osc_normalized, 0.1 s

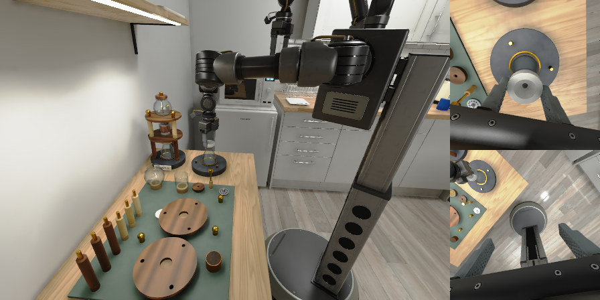R 385 -38 1327, 0 0 -100, 0 -100 0, 110. L 582 209 912, 0 0 -100, 11 -99 0, 55. Base. Camera -37 895 1361, 53 -71 -47, -79 -61 3

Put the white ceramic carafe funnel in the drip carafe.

[0.000, 0.000, 0.000, 0.000, 0.000, 0.000, -1.00, -0.001, 0.000, -0.021, 0.000, 0.000, 0.000, 0.10, 0.000, 0.000, 0.000]
